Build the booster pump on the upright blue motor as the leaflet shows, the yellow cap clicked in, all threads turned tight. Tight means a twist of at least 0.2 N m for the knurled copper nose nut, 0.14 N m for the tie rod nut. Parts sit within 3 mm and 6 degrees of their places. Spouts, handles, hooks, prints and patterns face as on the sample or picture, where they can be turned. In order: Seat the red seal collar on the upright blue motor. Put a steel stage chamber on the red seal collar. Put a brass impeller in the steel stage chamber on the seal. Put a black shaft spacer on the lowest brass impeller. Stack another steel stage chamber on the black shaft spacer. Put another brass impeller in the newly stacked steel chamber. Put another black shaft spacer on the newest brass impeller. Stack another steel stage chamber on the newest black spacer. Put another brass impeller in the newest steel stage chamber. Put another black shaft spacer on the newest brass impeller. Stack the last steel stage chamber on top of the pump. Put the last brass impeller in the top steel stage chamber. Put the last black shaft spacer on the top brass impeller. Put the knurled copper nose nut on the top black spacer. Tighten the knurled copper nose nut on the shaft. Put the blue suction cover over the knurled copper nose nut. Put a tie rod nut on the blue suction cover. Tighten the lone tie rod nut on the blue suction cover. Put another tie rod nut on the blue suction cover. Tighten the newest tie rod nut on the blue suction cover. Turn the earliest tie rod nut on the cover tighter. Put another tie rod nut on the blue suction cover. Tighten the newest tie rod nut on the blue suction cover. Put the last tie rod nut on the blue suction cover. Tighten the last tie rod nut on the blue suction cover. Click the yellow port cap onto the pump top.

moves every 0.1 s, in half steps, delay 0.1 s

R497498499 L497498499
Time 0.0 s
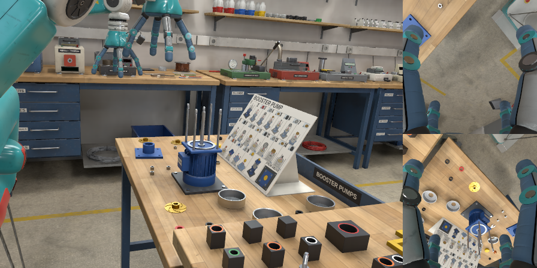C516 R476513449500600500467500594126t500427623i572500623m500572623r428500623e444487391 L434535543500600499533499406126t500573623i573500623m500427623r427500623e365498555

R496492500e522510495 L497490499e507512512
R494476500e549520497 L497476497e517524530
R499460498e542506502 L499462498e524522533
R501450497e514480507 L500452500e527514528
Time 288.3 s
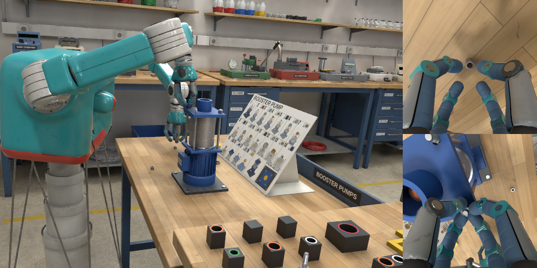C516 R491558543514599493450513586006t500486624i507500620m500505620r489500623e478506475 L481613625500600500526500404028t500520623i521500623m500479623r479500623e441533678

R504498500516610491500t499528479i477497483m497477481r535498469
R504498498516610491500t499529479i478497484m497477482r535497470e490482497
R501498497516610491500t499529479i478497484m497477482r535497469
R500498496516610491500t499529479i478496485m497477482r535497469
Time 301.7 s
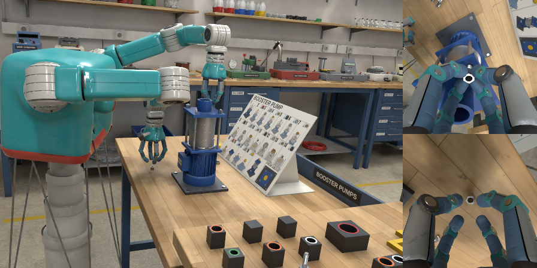C516 R463614560500600500463500593028t500479623i520500623m500521623r480500623e482537494 L512555549500600500580500561008t500511623i512500622m500490623r491500623e475508610

L498508501t501488493i483501490m503518489r514501491
L497506499t501488493i483501490m503517490r514501492
L497496499t501488493i483501490m503517490r514501492
Lt501488493i483501491m503517490r514501492
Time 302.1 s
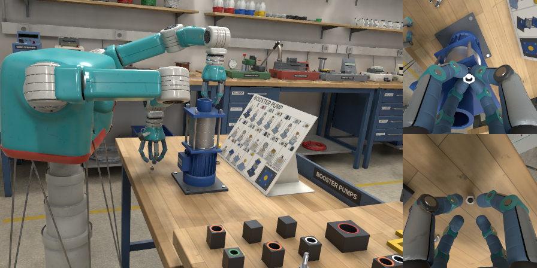C516 R463614560500600500463500593028t500479623i520500623m500521623r480500623e482537494 L512556549500600500580500561008t500511623i512500622m500490623r491500623e475508611

L497498499t501488493i483501490m503517490r514501492
Lt501488493i482501490m503517490r514501492
Lt501488493i482501490m503517490r514502492
Lt501488493i482501490m503517490r514502492
Lt501487492i482502489m503518489r515502491
L496498500496534500500t501486492i481502489m503519489r516502491
L496500500487582501500t501486492i481502489m503519489r516502491
L496500500483610501500t501486492i481502488m503519488r516502491
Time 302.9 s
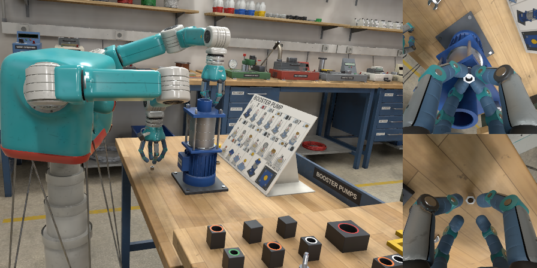C516 R464614560500600500463500593028t500479623i520500623m500521623r480500623e482537494 L512556549500600498589501545008t500511623i512500622m500490623r491500623e475508611

L496500502480616499500t501487492i481502488m503519488r515502491
L496500500485616495500t501487492i482502489m503519488r515502490
L494500500489616489500t501487492i482502489m503519488r516502490
L494500500492616486500t501487492i482502489m503519488r516502490
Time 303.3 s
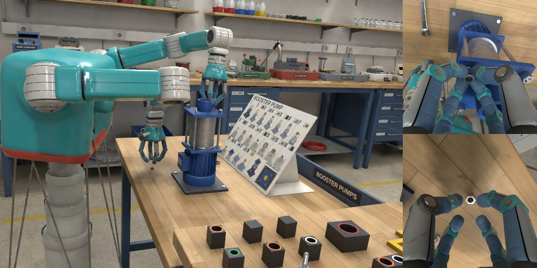C516 R464614560500600500463500593028t500479623i520500623m500521623r480500623e482537494 L512556549495599488593501462008t500511622i512500622m500490623r491500623e477514616

L494500500492618486500t501486492i482502489m503518488r515502490
L496500500492618486500t501486492i482502490m503518489r515502491
L496500500494618485500t501486492i482502489m503518489r515502491
L496498502494618485500i482502489m503518489r515502491
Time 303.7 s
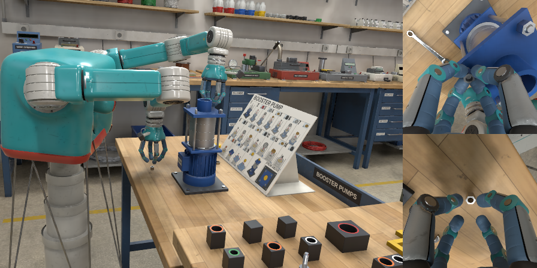C516 R464614560500600500463500593028t500479623i520500623m500521623r480500623e482537494 L511556550494599488530490405008t500511623i512500622m500490623r491500622e478518616

L496498502494616485500t501486491i482502489m503518489r515502491
L496500502492616486500t501486491i481502489m503518489r514502491
L498498501492616486500t501486491i481502489m503518489r514502491
L498498501492616486500t501486492i481502490m504518490r514502492
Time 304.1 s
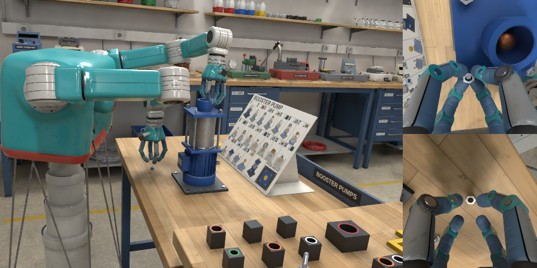C516 R464614560500600500463500593028t500479623i520500623m500521623r480500623e482537494 L511556550494599488446487417008t500511622i513500622m500490623r492500622e479521616

L498498501491616484500t501486492i480502489m504518490r513502492
L497498499493616483500t501486492i479502488m504518490r513502493
L499498498494614485500t501487493i481502489m502516491r512502494
L499498498494582492500t500494497i491501495m502508496r506501497
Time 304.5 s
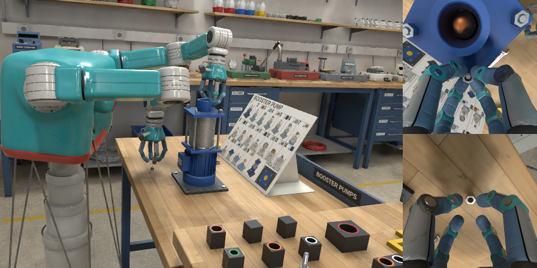C516 R464614560500600500463500593028t500479623i520500623m500521623r480500623e482537494 L512556550495599488400495498008t500511622i513500623m500489623r491500622e479524616

L497496497493534499500t500501500i501500500m500500499r500500499
L497496497496474506500t500502500i502500500m500499500r499500500
L497496497500418515500t500503500i503500500m500498500r498500500
L497496497504388520500t500504500i504500500m500497500r497500500
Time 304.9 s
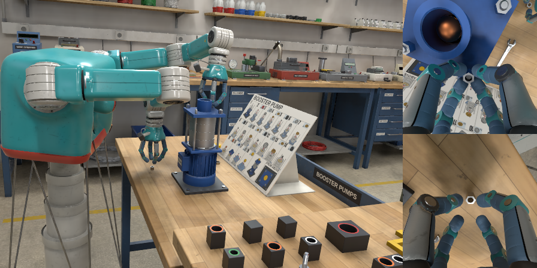C516 R464614560500600500463500593028t500479623i520500623m500521623r480500623e482537494 L512556550493599485400492496012t500513623i515500623m500488623r489500623e479525617

L497496499508382520500t500505500i506500500m500493500r493500500
L498496501510382520500t500505500i503500500m500492499r492500499
L500496500508382520500t500501500i499500500m500496500r496500500
L498498501508382520500i498500500m500499500
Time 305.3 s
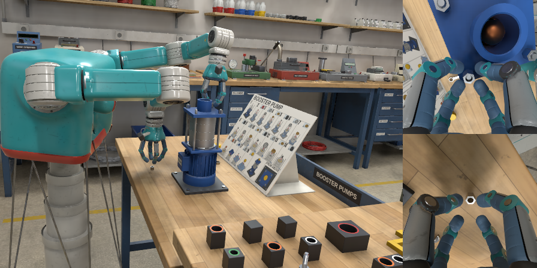C516 R463614560500600500463500593028t500479623i520500623m500521623r480500623e482537494 L512556550492598484441483421024t500518623i519500623m500481623r482500622e479523617

L498498501510382520500m500502500
L497496499510382520500m500502500
L498496501509384518500
L498498501509384518500e496482502
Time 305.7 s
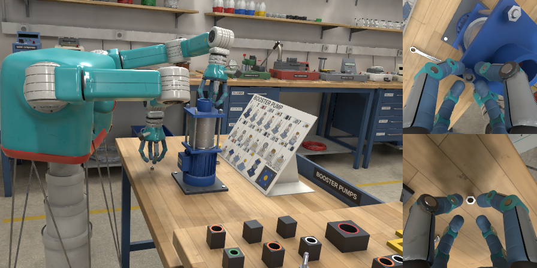C516 R463614560500600500463500593028t500479623i520500623m500521623r480500623e482537494 L512556550492598484526486404022t500517623i517500623m500482623r482500623e478520618

L498498501508384520500
L500496500508382520500
L500496500508382520500
L498498496510382520500r498500501
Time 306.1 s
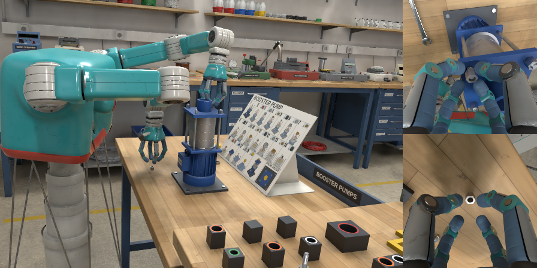C516 R463614560500600500463500593028t500479623i520500623m500521623r480500623e482537494 L512556550492598483591500459022t500517623i517500623m500482623r485500622e477517618

L497498497510382520500
L497498499510384520500e492476497
L498496501510384520500t500499500i499500500m500501500r500500501
L498496501509382518500t500496500i496500500m500505500r504500500
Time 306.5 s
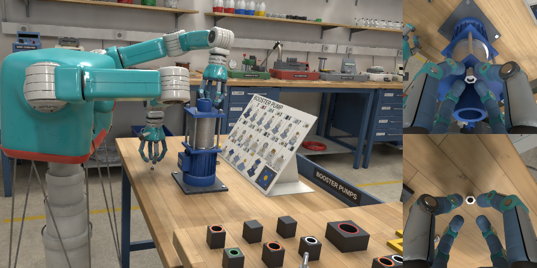C516 R463614560500600500463500593028t500479623i520500623m500521623r480500623e482537494 L512556550492598484589514544022t500517623i517500623m500482623r483500623e476513618

L497498499511384517500r505500500
L497500499511418511500t500496500i495500500m500505500r506500500
L498500496508464503500t500496500i495500500m500499500r505500500
L497500499504492498500t500496500i495500500r500500499
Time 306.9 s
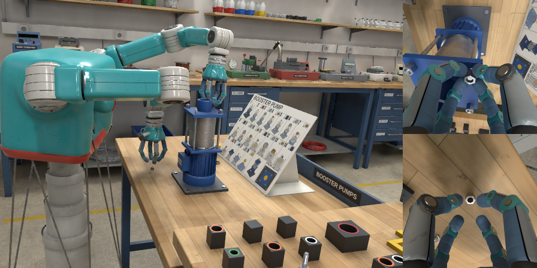C516 R463614560500600500463500593028t500479623i520500623m500521623r480500623e482537494 L512556550494599486539515591012t500513623i513500623m500488623r486500624e475508617

L497500499t500499500i498500500m500501500r502500499
Lt500496497i492500495m500509496r511500495
Lt500491494i485500490m500517491r518500490
L497500499502502499500t500487492i480500487m500520488r522500487
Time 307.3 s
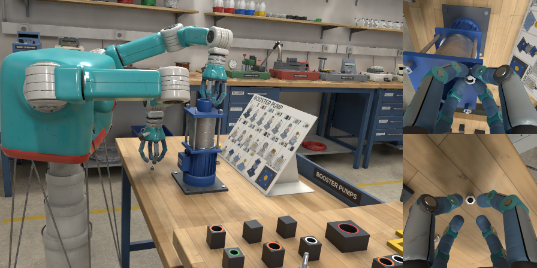C516 R463614560500600500463500593028t500479623i520500623m500521623r480500623e482537494 L512556550495599487537514592010t500512623i511500623m500489623r487500623e474508616

L497498499500536496500t500488493i481500488
L497498499497582488500t500489494i483500490m500517490r518500489
L497498499494610485500t500488493i482500489m500518489r520500488
L497498499494618485500t500486492i479500487m500521486r522500486
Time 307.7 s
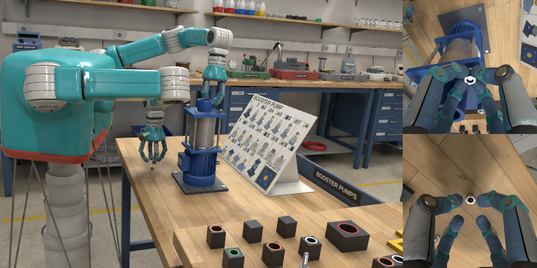C516 R463614560500600500463500593028t500479623i520500623m500521623r480500623e482537494 L512556550495599488571512570008t500511622i511500622m500489622r489500623e475509616

L497498499494618485500t500488493i482500489m500519488r520500488
L497498499494618485500t500486492i480500487m500521486r522500486
L497498499492618486500t500485491i477500485m500523485r524500484
L497498497491618484500t500484490m500523484r525500483
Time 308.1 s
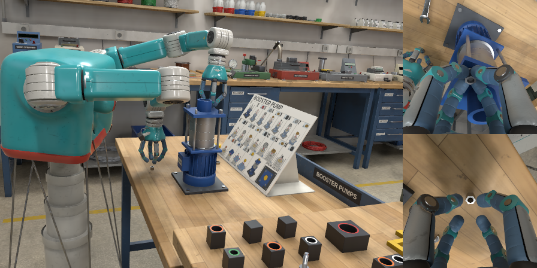C516 R464614560500600500463500593028t500479623i520500623m500521623r480500623e482537494 L512556550494599488597503477008t500511622i510500622m500490622r489500623e477514616

L497498497491618484500
L497498497493618483500
L497498497494618485500
L497498497492618486500
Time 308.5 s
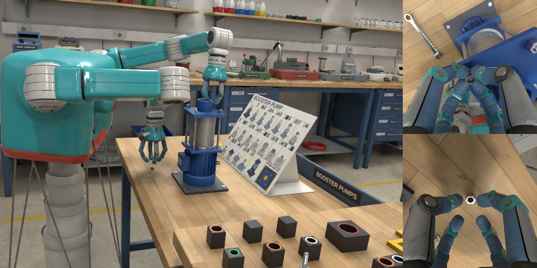C516 R464614560500600500463500593028t500479623i520500623m500521623r480500623e482537494 L512556550495599488554493416008t500511622i510500622m500490621r489500623e478517616

L497498497492618486500m500522486r524500484
L495498498491620484500
L495498498491618484500
L495498498492618486500
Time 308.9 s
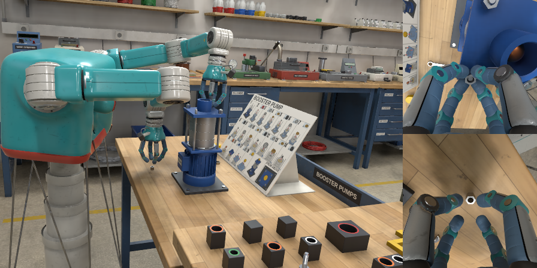C516 R464614560500600500463500593028t500479623i520500623m500521623r480500623e482537494 L512556550495599488458487410008t500511622i511500622m500490621r489500623e479521616

L495498498494618485500
L495498498494618485500
L495498498492618486500
L495498498492618486500t500485491i478500486m500520488r521500487
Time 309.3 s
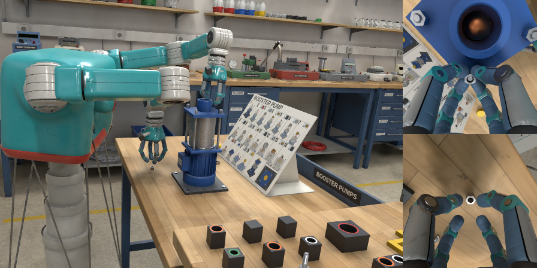C516 R464614560500600500463500593028t500479623i520500623m500521623r480500623e482537494 L512556550495599488403492476008t500511622i511500623m500490621r489500622e479523616

L496496500492584490500t500493496i489500494m500510495r510500495
L496496500493536499500t500501500i501500500m500501500r500500501
L496496500497474508500t500502500i502500500m500499500r498500500
L496496502500418515500t500503500i503500500m500498500r498500500
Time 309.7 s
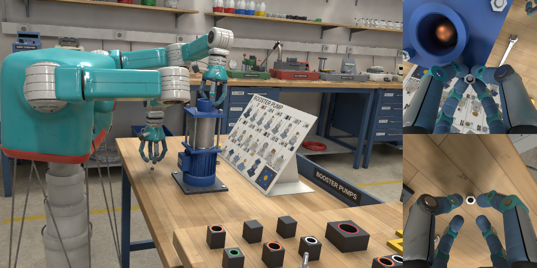C516 R464614560500600500463500593028t500479623i520500623m500521623r480500623e482537494 L512556550493599486401495511010t500512623i512500623m500489622r488500623e479525616

L497496499504388520500t500504500i503500499m500497499r497500499
L498496501508382520500t500505500i506500499m500494499r494500499
L498496501510384520500t500505500i505500500m500493500r494500500
L498496501510382520500t500501501i502500501m500496501r498500501
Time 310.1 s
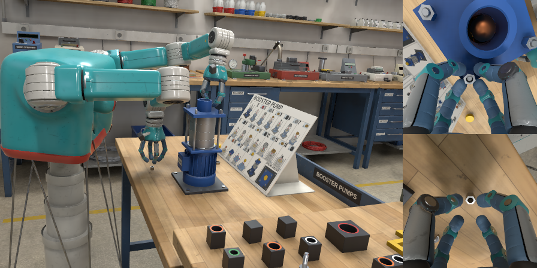C516 R463614560500600500463500593028t500479623i520500623m500521623r480500623e482537494 L512556550492598484425484436019t500517623i516500622m500484622r484500622e479524617

L498496501508382520500m500500502
L498498501508382519500m500502501r501500500e496480506
L497498499509384518500i499500500m500502500
L497496499510382520500
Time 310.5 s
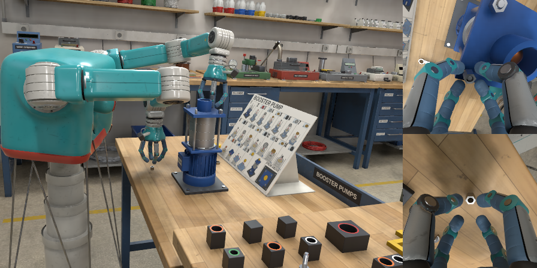C516 R464614560500600500463500593028t500479623i520500623m500521623r480500623e482537494 L512556550493598483504484401022t500517623i518500623m500482623r483500623e478520618

L500496500508384520500
L498496501508384520500
L498498501510382520500
L497496499510382520500
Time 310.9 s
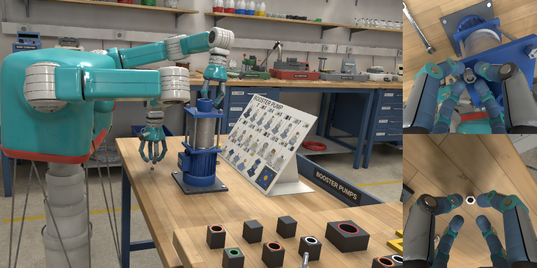C516 R463614560500600500463500593028t500479623i520500623m500521623r480500623e482537494 L512556550492598484580496440021t500517624i517500623m500483623r485500622e477517618

L498498496510384520500
L498498496508384520500r497500502
L497498499510382520500r498500501
L498498501510382520500t500498499i498500499m500501500r501500500
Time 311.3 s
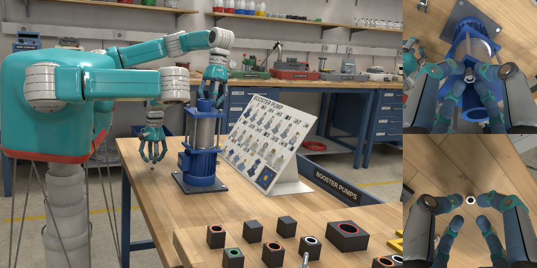C516 R464614560500600500463500593028t500479623i520500623m500521623r480500623e482537494 L512556550492598483597512523021t500517624i517500623m500483623r483500623e476513618

L497496499509382518500t500494500i494500500m500505501r506500500
L497498499511386517500m500504500
L497498499511418511500t500495500i495500500m500505500r505500500
L498500496510464503500t500494500i494500500m500505500r502500500
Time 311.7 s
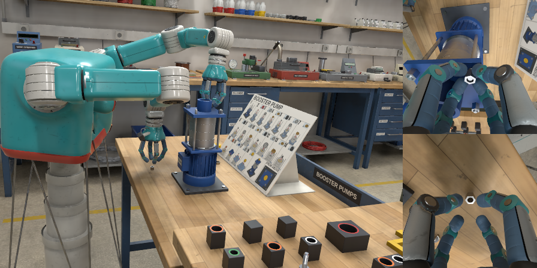C516 R463614560500600500463500593028t500479623i520500623m500521623r480500623e482537494 L512556550494599486541516590011t500512624i513500624m500487623r486500624e475508617

Lt500498498i497500498m500502499r504500498
L497500499502500499500t500491495i487500493m500511494r514500493
Lt500484490i478500485m500521486r523500486
Lt500481488i474500482m500524483r526500482
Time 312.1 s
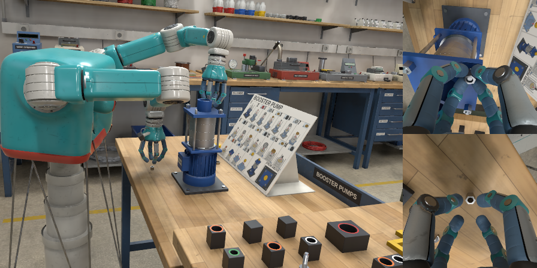C516 R464614560500600500463500593028t500479623i520500623m500521623r480500623e482537494 L512556550494599488537514592009t500511623i512500623m500489623r488500623e474507616

L497498499500502500500r525500483
L497498499498536494500t500483489i475500483
L497498497495582489500
L497498497494610485500
L497498497494618485500
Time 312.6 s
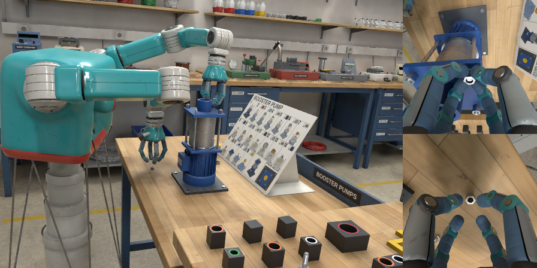C516 R463614560500600500463500593028t500479623i520500623m500521623r480500623e482537494 L512557550495599488563513577007t500510623i511500623m500489623r489500623e475509616

L497498497494620485500
L497498497492618486500
L497498499491618484500
L497498499491620484500
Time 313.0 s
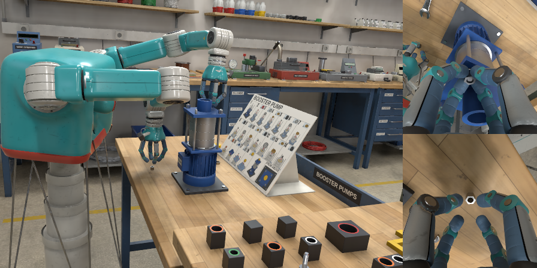C516 R464614560500600500463500593028t500479623i520500623m500521623r480500623e482537494 L512557550494599488600506500007t500510623i511500623m500490622r489500623e476513616

L497498499491620484500
L495498498494618485500
L497498497493618483500
L497498497491618484500i476500484m500521486
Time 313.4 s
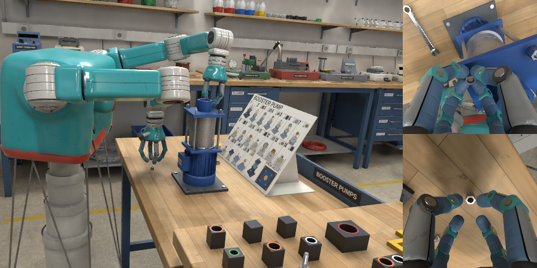C516 R464614560500600500463500593028t500479623i520500623m500521623r480500623e482537494 L512557550494599488563494423007t500511623i511500622m500490622r488500623e478517617

L497498497491618484500
L497498497494620485500
L497498497494618485500
L497498497491618484500
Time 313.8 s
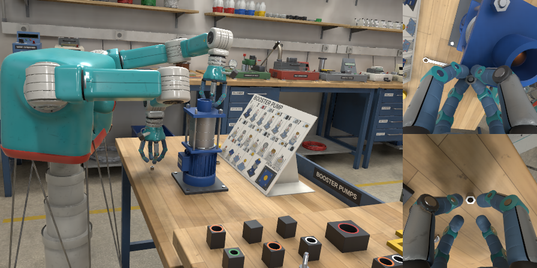C516 R464614560500600500463500593028t500479623i520500623m500521623r480500623e482537494 L512557550494599488479487403007t500511623i511500622m500491621r489500623e478520616

L495498498491618484500
L495498498492620486500
L495498498492620486500
L496498500491616484500t500483489i478501485m500519488r522501486
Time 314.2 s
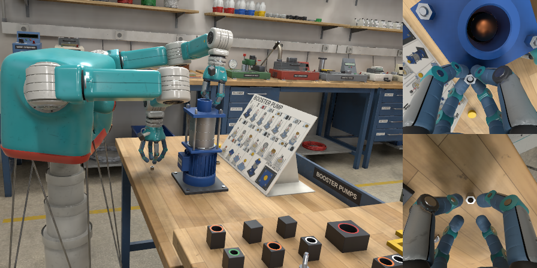C516 R464614560500600500463500593028t500479623i520500623m500521623r480500623e482537494 L512557550494599488406490466007t500511623i511500623m500490621r489500623e479524616

L496496500494582490500t500492496i489500495m500509496r510500495
L496496500495534498500t500501500i500500499m500501500r500500501
L497494499496474506500t500502500i501500500m500499500r498500500
L498494501500420515500t500503500i502500499m500498499r497500500
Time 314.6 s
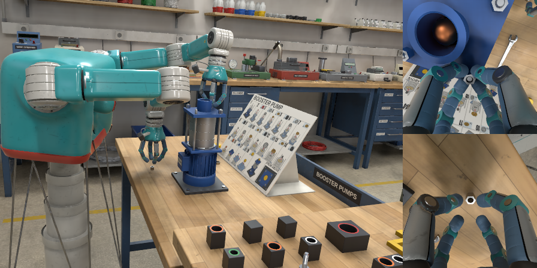C516 R464614560500600500463500593028t500479623i520500623m500521623r480500623e482537494 L512557550493599486401495511010t500512624i513500623m500489622r488500623e479525616

L498496501506390519500t500504500i503500500m500497499r497500499
L498496501508382520500t500507500i506500500m500493500r494500500e496484506
L498496501508382520500i506500500m500492500
L498496501508384520500t500501500i502500500m500497501r498500500
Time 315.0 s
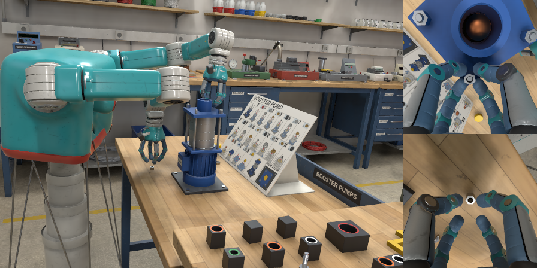C516 R464614560500600500463500593028t500479623i520500623m500521623r480500623e482537494 L512556550492598484418485445018t500516624i515500623m500485622r485500623e479523617

L498498501510382520500m500500501
L497496499510382520500m500502501
L497496499509384518500r501500500
L498498501510384520500
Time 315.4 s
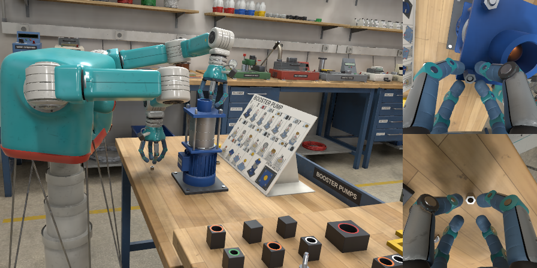C516 R463614560500600500463500593028t500479623i520500623m500521623r480500623e482537494 L512556550492598484504484401022t500517623i517500623m500482623r482500623e478519618

L498496501508384520500
L498496501508382520500
L497498499510382520500e493476499
L497498499510382520500
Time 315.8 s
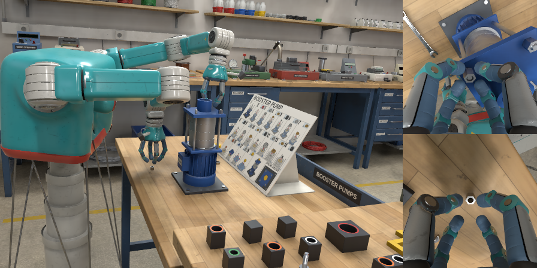C516 R463614560500600500463500593028t500479623i520500623m500521623r480500623e482537494 L512556550492598484580497440021t500517623i517500623m500483623r484500622e477515618

L498496496510384520500r497500501
L498496496510384520500
L499498498510382520500
L498498501509384518500t500497500i499500500m500502500r501500500
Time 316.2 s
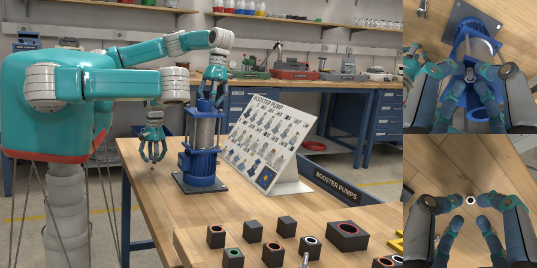C516 R464614560500600500463500593028t500479623i520500623m500521623r480500623e482537494 L512556550492598484596512524021t500517624i517500623m500483623r483500623e476511617

L498498501509384518500t500494500i495500500m500505500r505500500
L497498499511384517500m500505500
L497500499511416511500t500494500i495500500m500505500r505500500
L497500497508466503500i495500500m500501500r505500500
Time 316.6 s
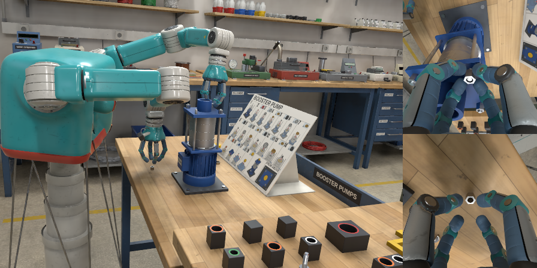C516 R463614560500600500463500593028t500479623i520500623m500521623r480500623e482537494 L512556550493599485544516588012t500512624i514500623m500487623r486500623e474507616

Lt500499499i495500500m500499500r503500500
L497500499502500499500t500496498i497500499m500504499r503500499
Lt500489494i488500493m500514493r513500493
Lt500483490i479500485m500522486r522500485
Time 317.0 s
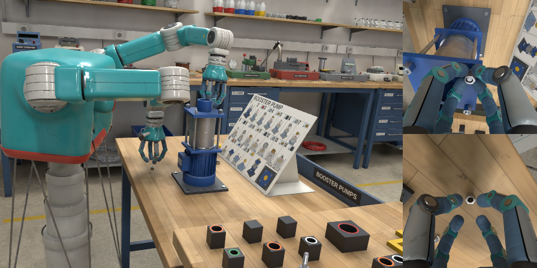C516 R463614560500600500463500593028t500479623i520500623m500521623r480500623e482537494 L512556550494599487537514592011t500512624i512500624m500487623r487500624e474506616

L497500499500502500500t500480488i475500482m500526482r526500482
L497500499498536496500i476500483r524500483
L497500499495584489500i477500484
L497500499492610486500
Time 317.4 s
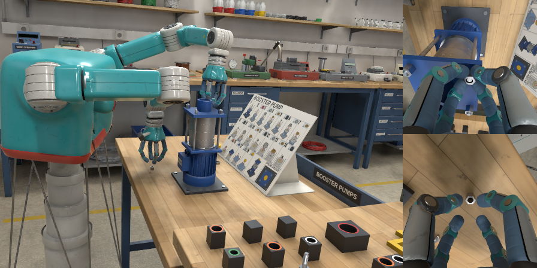C516 R463614560500600500463500593028t500479623i520500623m500521623r480500623e482537494 L512557550494599487554514583008t500510623i510500623m500489623r489500623e475508616

L497500499492618486500
L497500497493618483500
L497500497493618483500
L497500499491620484500
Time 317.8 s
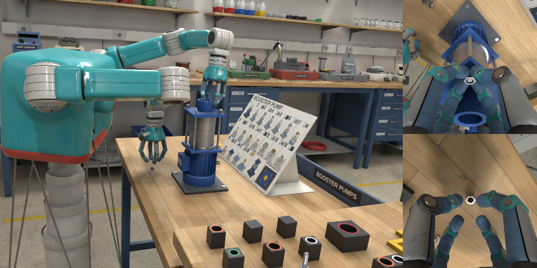C516 R463614560500600500463500593028t500479623i520500623m500521623r480500623e482537494 L512557550494599487599507511008t500510623i510500622m500489622r489500623e476513616

L497500499491620484500
L497500499491618484500
L497498499491618484500i478500485m500524484
L497498499491620484500
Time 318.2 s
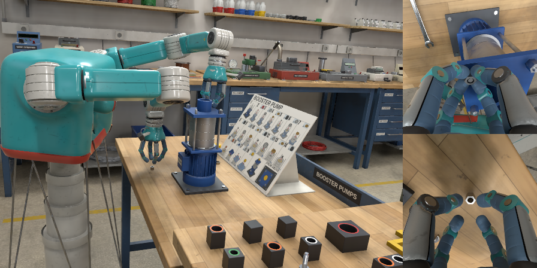C516 R463614560500600500463500593028t500479623i520500623m500521623r480500623e482537494 L512557550494599487571495430008t500510624i510500622m500490622r489500623e477517617

L497500499493618483500
L497500499493618483500
L496498500491618484500m500523485
L496500500491618484500
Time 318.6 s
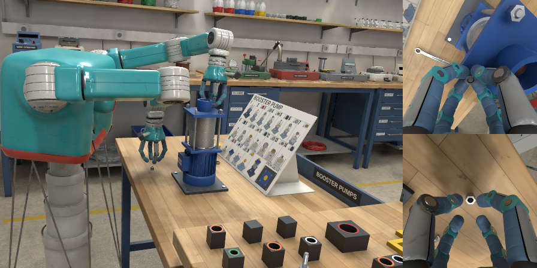C516 R463614560500600500463500593028t500479623i520500623m500521623r480500623e482537494 L512557550494599487490487401007t500511624i510500622m500490622r489500623e478520617

L497500499491618484500
L497498499491618484500
L497498499491618484500
L497500499491618484500
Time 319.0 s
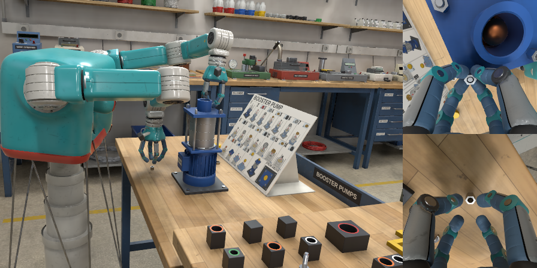C516 R463614560500600500463500593028t500479623i520500623m500521623r480500623e482537494 L512557550494599487416488447008t500511624i511500622m500490622r489500622e479523616

L498500501491616484500t500482489i479500486m499521488r521500486
L498498501494582490500t500492496i490500495m500510495r510500495
L498498501494534496500t500501500i500500499m500501500r500500501
L498496501498472505500t500502500i501500500m500499500r498500500
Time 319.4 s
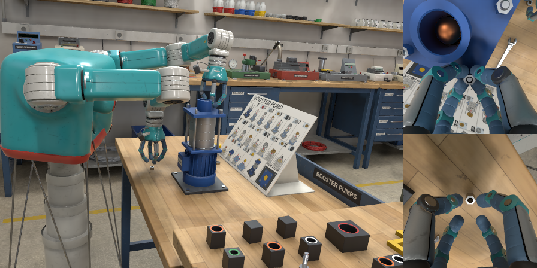C516 R463614560500600500463500593028t500479623i520500623m500521623r480500623e482537494 L512557550493599487401495511008t500511624i511500623m500489622r489500622e479525616

L498494501502418514500t500503500i502500500m500498500r497500500
L497494499506390519500t500503499i503500499m500497499r496500499
L497494499508384520500t500508499i507500499m500493499r492500500
L498496501508384520500t500506499i506500500m500492499r494500500e495480504
